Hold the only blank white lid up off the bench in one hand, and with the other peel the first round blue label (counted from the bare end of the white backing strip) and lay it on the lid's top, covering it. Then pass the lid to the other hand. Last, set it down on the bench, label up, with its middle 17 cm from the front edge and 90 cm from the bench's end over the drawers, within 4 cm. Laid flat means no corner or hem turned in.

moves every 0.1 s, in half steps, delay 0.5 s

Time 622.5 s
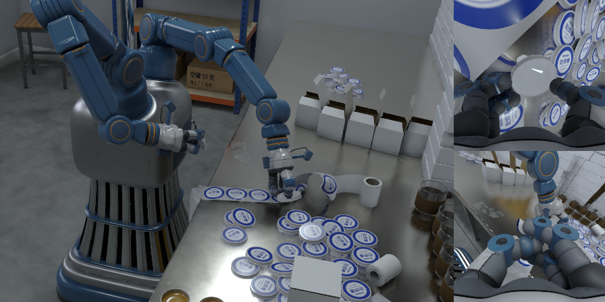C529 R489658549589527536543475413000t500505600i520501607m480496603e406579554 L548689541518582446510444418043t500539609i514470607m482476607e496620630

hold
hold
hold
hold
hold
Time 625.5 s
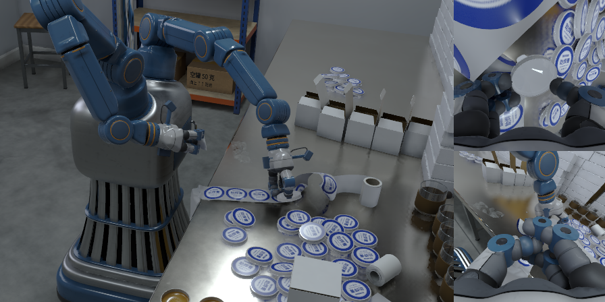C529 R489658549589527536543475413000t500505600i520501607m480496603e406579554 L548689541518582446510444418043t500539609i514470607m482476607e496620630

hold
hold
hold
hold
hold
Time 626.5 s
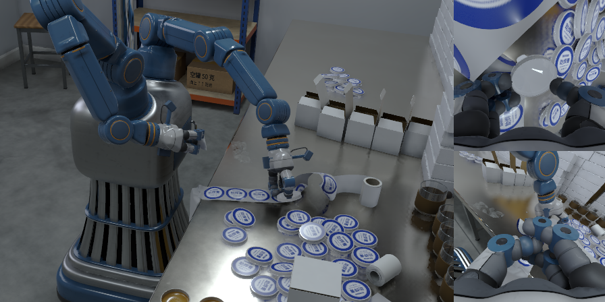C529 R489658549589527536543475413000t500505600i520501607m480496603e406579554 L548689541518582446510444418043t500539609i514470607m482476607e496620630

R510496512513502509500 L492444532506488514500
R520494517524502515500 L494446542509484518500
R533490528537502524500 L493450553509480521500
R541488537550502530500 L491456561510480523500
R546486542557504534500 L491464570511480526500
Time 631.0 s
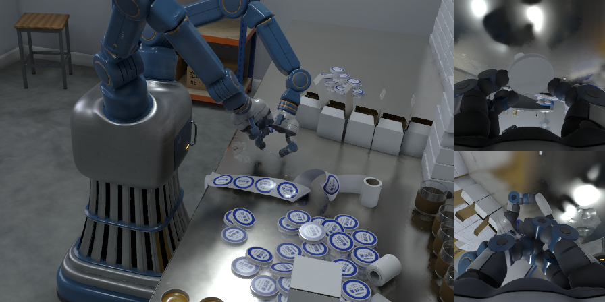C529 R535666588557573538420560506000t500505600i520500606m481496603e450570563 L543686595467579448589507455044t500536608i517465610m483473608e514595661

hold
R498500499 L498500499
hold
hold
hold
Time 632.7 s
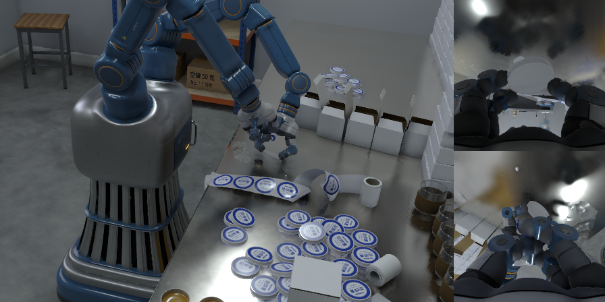C529 R537669588546585528412540525000t500505600i520500606m481496603e461566576 L543689595467579449589507455045t500536608i517465609m483472609e514597661

hold
hold
hold
R496500500504498500500 L499490502500502496500
R492498498511496501500 L499480502502502492500
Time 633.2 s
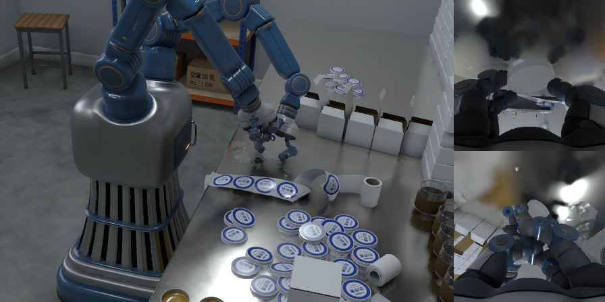C529 R537669588546585528412540525000t500505600i520500606m481496603e461566576 L543690595468579449589507455045t500536608i517465609m483471609e514597660

R490498497512496502500 L499478502503504486500
R489498499512496502500 L499482502504508479500
R491498500513496500500 L499484502506508476500
R492498498513496500500 L499486502508510472500
R494502499511496501500 L496486503507510470500
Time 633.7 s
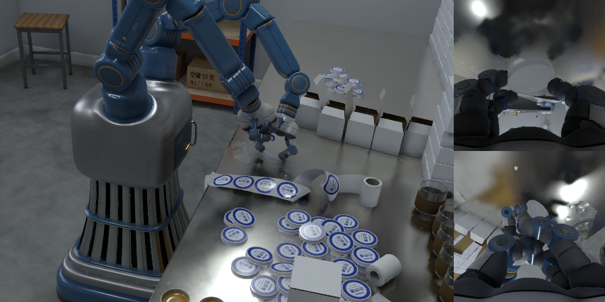C529 R537670588545584530411539525000t500505600i520500606m481496603e461566576 L543688595469580449589505454045t500536608i517466609m483472609e514596661

R496504503509496500500 L498488504507508470500
R501506507506498501500 L499492502505506482500
R505510507506498501500
R512516511
R514518512500500500500
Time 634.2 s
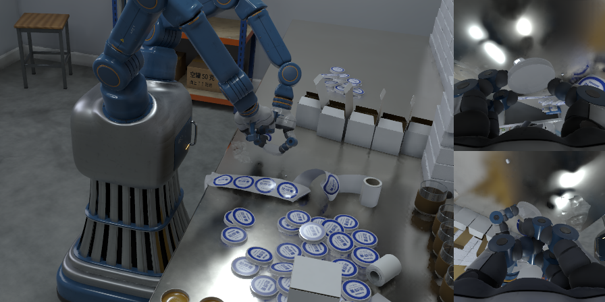C529 R534669587543580542410535526000t500505600i520500606m481496603e460568572 L543684596483588455584489447045t500536608i517466609m483472609e508588659

R513518514
R513514514
R509510509
hold
hold
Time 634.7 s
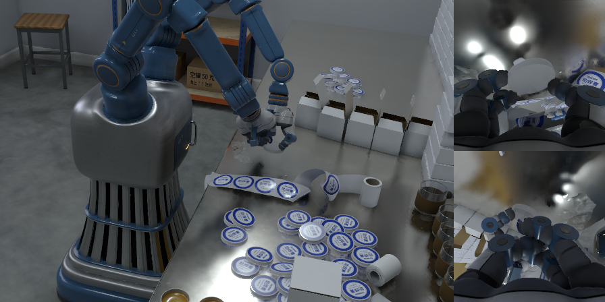C529 R536672589541578547409533526000t500505599i521500606m481496603e462571569 L543683596492590458581482444045t500536608i517466609m483472609e503584658

hold
L500504500495496513500
L500506500491492527500
L501506503488492532500
L502506501487492534500
L500506500487492534500
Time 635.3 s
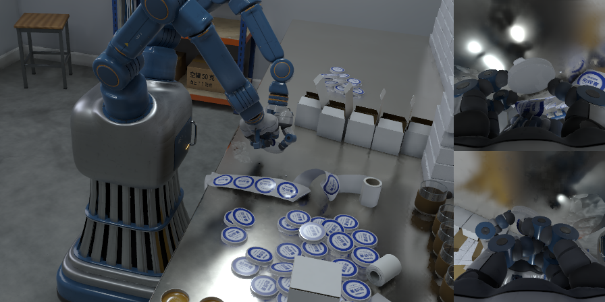C529 R538675591541578546409533526000t500505599i521500606m481496603e466573569 L543683596491590458581482444045t500536608i517466609m483472609e503584658

L502506501488494532500
L499508502489494530500t500491496i498507499m501505496
L499510502490494524500
L500510500493496519500
L500512500496498512500
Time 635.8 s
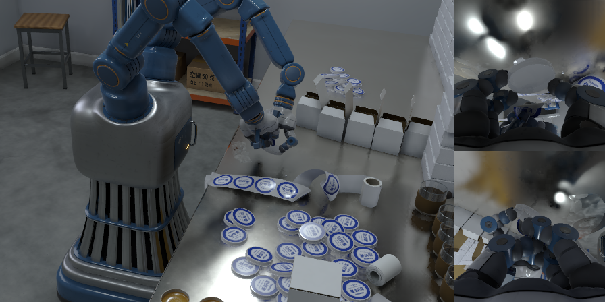C529 R538675591541578546409533526000t500505599i521500606m481496603e466573569 L543685596473581449587498451044t500536608i517466609m483472609e513592663

L500508500497498505500
hold
hold
Lt500491497m500496499
hold
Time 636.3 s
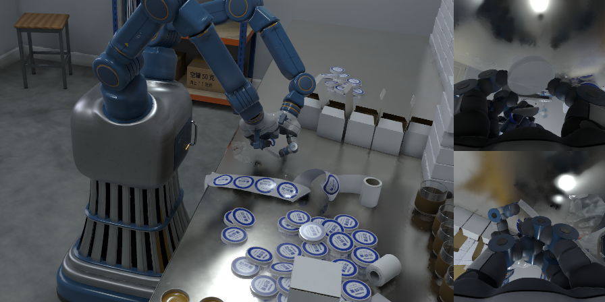C529 R538675591541578546409533526000t500505599i521500606m481496603e466573569 L543687596459569441588514454044t500536608i517465610m482473607e519600665

Lm501493503
Lm502493503
Lt500492497m502493503
Li499509497m501492502
Lm500492502
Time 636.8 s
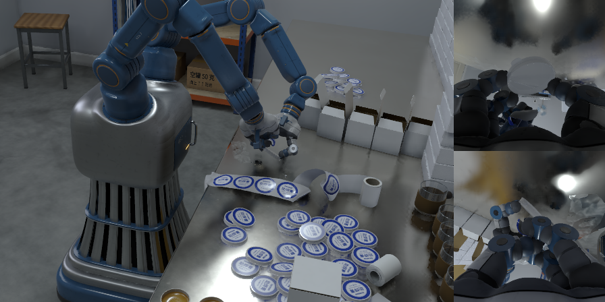C529 R538675591541578546409533526000t500505599i521500606m481496603e466573569 L543688596458567439588515455044t500536608i516465610m482473607e520602666

Lm500492502
hold
hold
L500502500
L500506500
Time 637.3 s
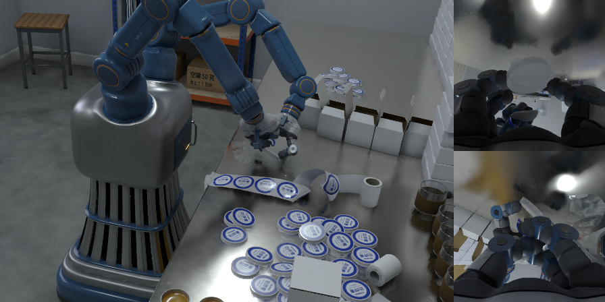C529 R538675591541578546409533526000t500505599i521500606m481496603e466573569 L543688596458567439588515455048t500535608i516464610m484464610e520602666

L499508502
L499508502
L500508500
L500508500
hold
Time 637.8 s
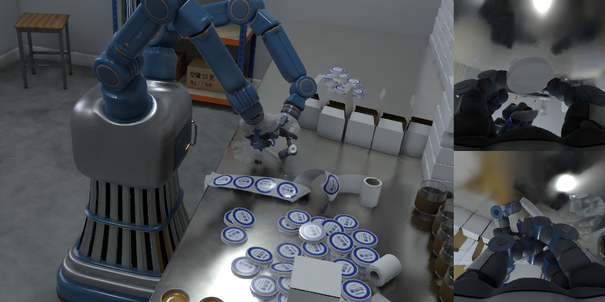C529 R538675591541578546409533526000t500505599i521500606m481496603e466573569 L543688596457567439588515455052t500535608i516465610m484457612e520602666

hold
R502500501496508503500 L498496499502502496500
R503502504493516505500 L498488499502502492500
R502502505492518507500 L499480502502504483500
R503500504491518509500 L499478502503506477500
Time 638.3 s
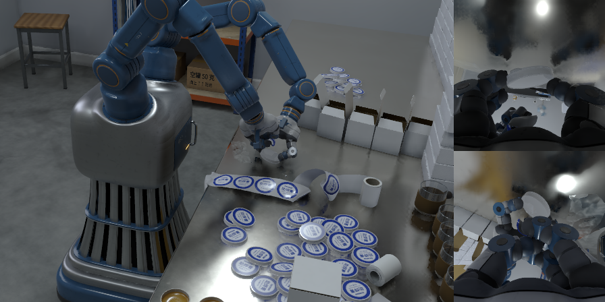C529 R538675591541578546409533526000t500505599i521500606m481496603e466573569 L543690596458567439588515455051t500535608i516465610m484456612e520603666

R503502504491520509500 L498480499504506471500
R504502505492520507500 L498482499504508466500
R504502505492518507500 L499482502505508464500
R503502504492516507500 L499484502504508466500
R501500503495512504500 L500488500502504479500
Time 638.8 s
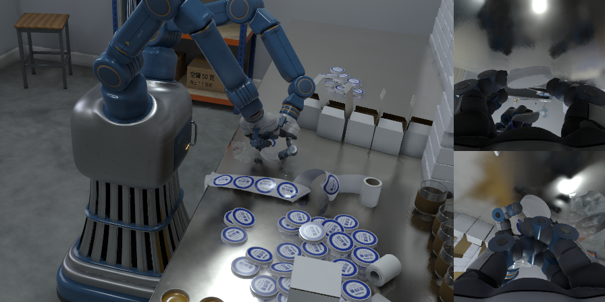C529 R539676592543582539411531533000t500505599i521500606m481496603e466571572 L543688597461571441588509454051t500535608i516465610m484456612e518599665

R500500500
hold
hold
hold
hold
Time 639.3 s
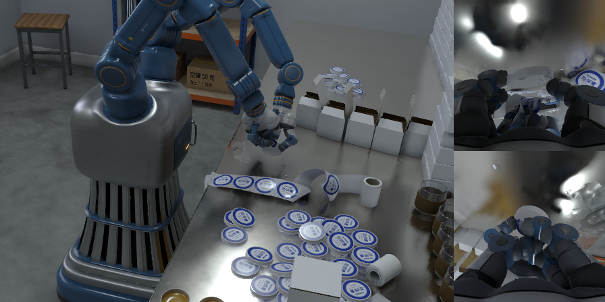C529 R540676593542587525415528545000t500505600i521500606m481496603e469568581 L543683597481582446584485447051t500535608i516465610m484456612e511587665

Lm501498501
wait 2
Lm500498501
Lm500498501
hold
Lm500498501
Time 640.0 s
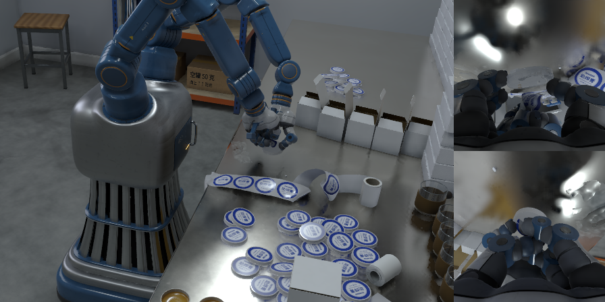C529 R540676593542588524416527547000t500505600i521500606m481496603e469568582 L543683597483583447583483447052t500535608i516465610m485454613e510586665

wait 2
R501504498504504500500
R504508497509510500500
R504510497512512499500
R504508497512510499500
R505506498507508499500
R507502504504504497500
R508500506
R504500505
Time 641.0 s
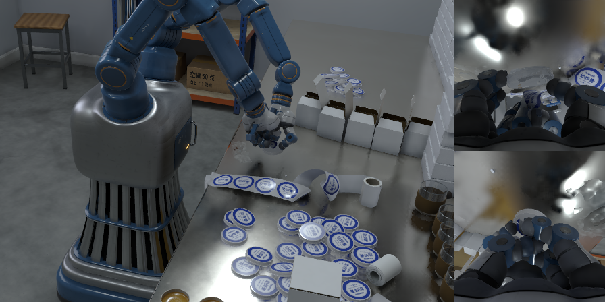C529 R540677593543587525418526551000t500505600i521500606m481496603e470569580 L543683597483583447583483447053t500535608i516465610m485452614e510586665

R503500504
hold
hold
R502498501
R504498505
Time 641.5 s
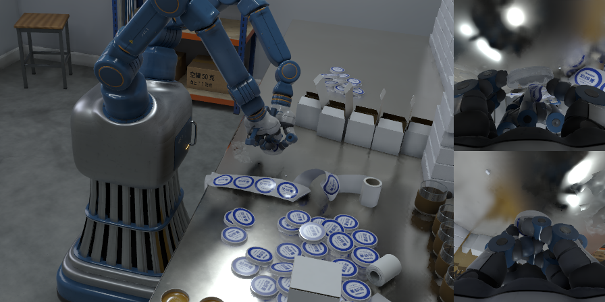C529 R542679593545585528421523557000t500505600i521500606m481496603e471571577 L543683597483583447583483447053t500535608i516465610m485452614e510586665

R503498506
R503500504
R501500503
hold
hold
hold
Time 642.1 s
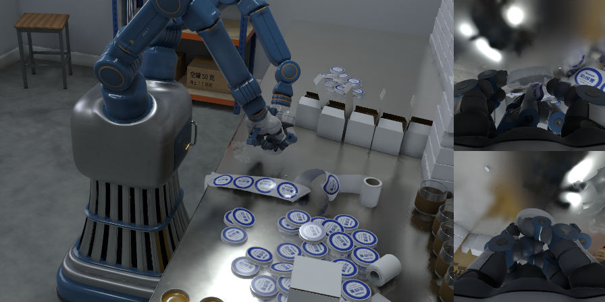C529 R543679594545585528421523557000t500505600i521500606m481496603e471571577 L543683597483583447583483447053t500535608i516465610m485452614e510586665

R501498503
R504498505
R503502504
R501504503
R499504502
R499504502
hold
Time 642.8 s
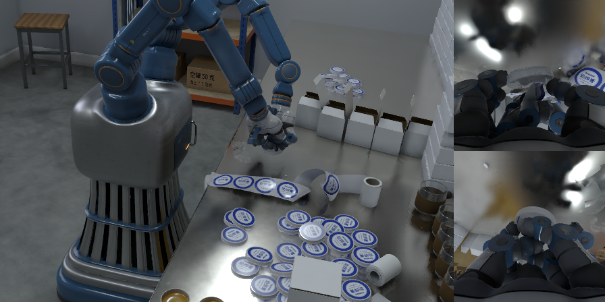C529 R543679594545585528421523557000t500505600i521500606m481496603e471571577 L543683597483583447583483447053t500535608i516465610m485452614e510586665

hold
hold
hold
R498502499
R496502498
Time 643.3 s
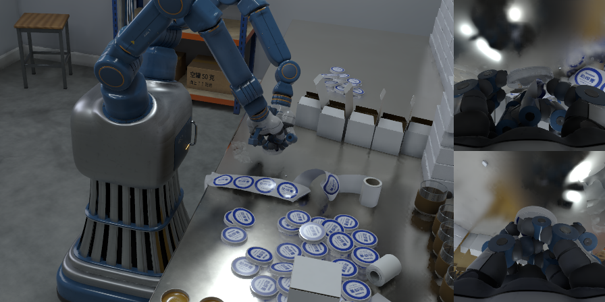C529 R544679595545585528421523557000t500505600i521500606m481496603e472572577 L543683597483583446583483447053t500535608i516465610m485452614e510586665

R494500499
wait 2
R500500500
hold
R500500500502500501500
R500496500512498499500
